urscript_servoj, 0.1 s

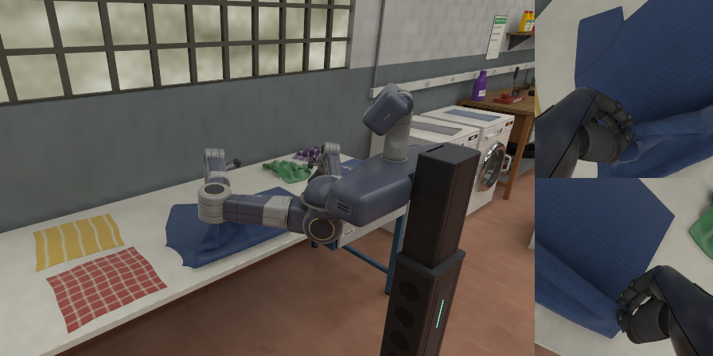R joints -27 58 54 86 -40 -104 -35, 527 -243 877, -35 0 -94, 94 0 -35, 0, tips 15 48 120, 21 60 125, 4 59 124, -12 55 121, -28 56 109. L joints 38 94 -87 64 86 -82 27, 589 240 935, -40 0 -92, -92 0 40, 0, tips 18 -50 120, 26 -59 126, 5 -55 124, -12 -52 122, -28 -54 110. Torso joints 509. Base. Camera -485 850 1611, 72 -57 -40, -62 -79 0
servoj([-0.4639, 1.0148, 0.9352, 1.5021, -0.6943, -1.8174, -0.6107]) # right
rq_move(255) # right
set_thumb([0.015, 0.048, 0.120]) # right
set_index([0.021, 0.060, 0.125]) # right
set_middle([0.004, 0.059, 0.124]) # right
set_ring([-0.012, 0.055, 0.121]) # right
set_little([-0.028, 0.056, 0.109]) # right
servoj([0.6567, 1.6425, -1.5168, 1.1234, 1.5047, -1.4320, 0.4748]) # left
rq_move(255) # left
set_thumb([0.018, -0.050, 0.120]) # left
set_index([0.026, -0.059, 0.126]) # left
set_middle([0.005, -0.055, 0.124]) # left
set_ring([-0.012, -0.052, 0.122]) # left
set_little([-0.028, -0.054, 0.110]) # left
set_torso([0.509])
set_base([0.000, 0.000, 0.0000])

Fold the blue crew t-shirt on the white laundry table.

servoj([-0.4467, 1.0180, 0.9350, 1.4520, -0.7040, -1.8195, -0.5981]) # right
set_thumb([0.019, 0.068, 0.109]) # right
set_index([0.020, 0.041, 0.117]) # right
set_middle([0.004, 0.050, 0.121]) # right
set_ring([-0.012, 0.054, 0.121]) # right
set_little([-0.027, 0.057, 0.109]) # right
servoj([0.5847, 1.6021, -1.5320, 0.9897, 1.4908, -1.4186, 0.4106]) # left
set_thumb([0.019, -0.071, 0.108]) # left
set_index([0.020, -0.039, 0.117]) # left
set_middle([0.005, -0.048, 0.121]) # left
set_base([0.000, 0.000, 0.0003])
